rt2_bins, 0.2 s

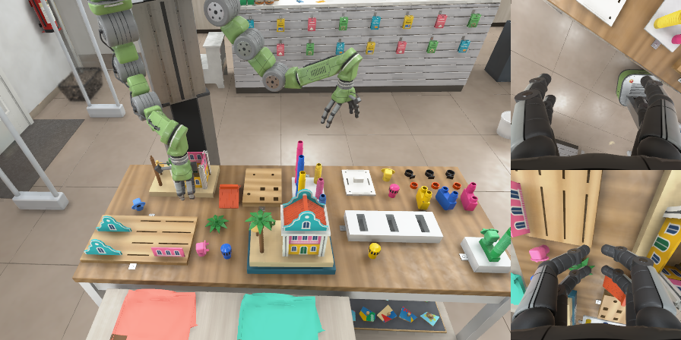R 502 -164 125, 10 -4 -99, -94 33 -10, 16, tips 18 -16 147, 18 16 146, -18 16 146, -18 -16 147. L 464 538 202, 0 0 -100, 0 -100 0, 126, tips 18 74 147, 18 -74 147, -18 -74 147, -18 74 147. Base. Camera 1361 -267 986, -67 30 -68, 44 90 -4

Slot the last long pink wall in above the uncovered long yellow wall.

0 154 122 119 128 128 130 222 128 128 128 128 128 128 128 128 128 128 128 128 128 128 128 128 128 128 0 128 128 128 128 128 128 128 128 128 128 128 128 128 128 128
